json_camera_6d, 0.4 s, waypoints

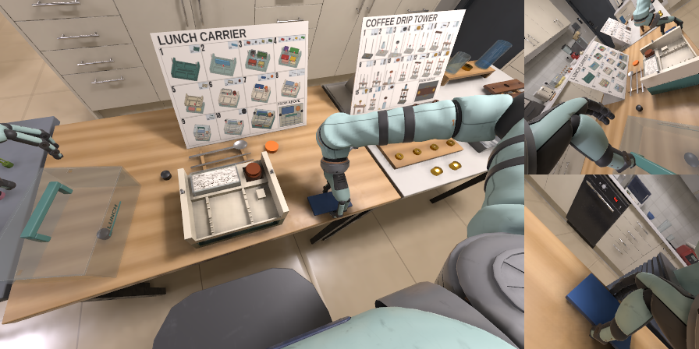R 192 76 546, -7 50 86, 26 84 -47, 51, tips 13 7 105, 18 70 105, 3 71 105. L -386 -12 326, -6 51 86, -52 72 -46, 61, tips 13 -3 104, 18 -76 105, 3 -76 106. Base. Camera 511, 6 -51 -86
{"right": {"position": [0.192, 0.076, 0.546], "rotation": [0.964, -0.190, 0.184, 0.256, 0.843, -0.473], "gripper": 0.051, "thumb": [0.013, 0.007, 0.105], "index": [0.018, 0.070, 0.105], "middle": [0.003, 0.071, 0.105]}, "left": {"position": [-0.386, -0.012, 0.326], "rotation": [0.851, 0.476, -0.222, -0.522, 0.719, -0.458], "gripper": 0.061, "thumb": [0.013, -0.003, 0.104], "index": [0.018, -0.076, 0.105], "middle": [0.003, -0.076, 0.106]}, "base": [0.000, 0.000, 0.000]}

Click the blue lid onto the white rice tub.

{"right": {"position": [0.194, 0.061, 0.523], "rotation": [0.966, -0.182, 0.181, 0.248, 0.845, -0.475], "gripper": 0.036, "thumb": [0.014, 0.027, 0.103], "index": [0.017, 0.056, 0.104], "middle": [0.003, 0.064, 0.104]}, "left": {"position": [-0.386, -0.012, 0.325], "rotation": [0.851, 0.477, -0.221, -0.522, 0.719, -0.458], "gripper": 0.060, "thumb": [0.013, -0.003, 0.104], "index": [0.018, -0.076, 0.105], "middle": [0.003, -0.076, 0.106]}, "base": [0.000, 0.000, 0.000]}
